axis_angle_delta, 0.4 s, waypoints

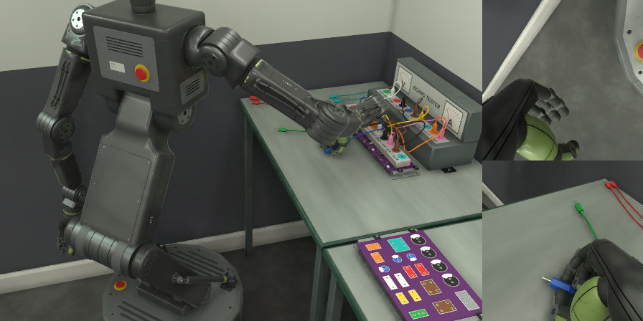R 341 -423 796, -27 9 -96, 34 94 0, 3, tips 18 33 107, 18 58 108, 6 43 74, -10 40 66, -22 39 59. L -162 303 439, -69 -32 -65, -40 -59 71, 36, tips 15 -21 124, 21 -72 126, 4 -73 125, -12 -73 122, -27 -75 109. Base. Camera -963 -862 1668, 72 42 -55, 50 -87 -1

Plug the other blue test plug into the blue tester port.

right position: 0.0 0.0 -0.5; gripper: 0.1; thumb: 0.2 1.8 -1.1; index: 0.3 -1.6 -1.1; middle: 0.0 0.0 -0.3; ring: 0.0 0.0 -0.3; little: 0.1 0.1 -0.3
left position: 0.0 0.0 0.0; rotation: -0.77 0.64 0.03 0.1; gripper: 3.7; thumb: 0.0 0.0 0.0; index: 0.0 0.0 0.0; middle: 0.0 -0.1 0.0; ring: 0.0 0.0 0.0; little: 0.0 -0.1 0.0
base: 0.0 0.0 0.0
